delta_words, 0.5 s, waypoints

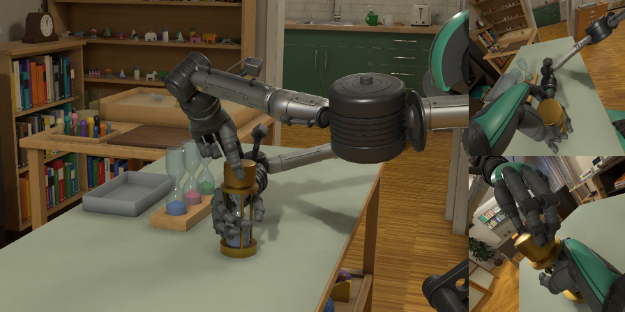R 31 399 1145, 39 23 -89, -91 -3 -41, 23, tips 14 30 122, 20 87 127, 5 49 126, -13 67 121, -28 71 108. L 12 317 1179, 38 93 1, 6 -1 -100, 53, tips 15 -12 125, 24 -80 126, 6 -80 126, -10 -40 66, -21 -39 60. Base. Camera 477, 0 24 97, 100 -1 0

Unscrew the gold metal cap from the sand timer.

R left 2 near 1 cw 4 close 15t500505499i500500500m500494497r500500500l500500500 L right 1 down 1 near 3 tipnear 1 ccw 42 tipleft 1 close 17t501479497i499511499m500511498r500500495l501499495 B500500500
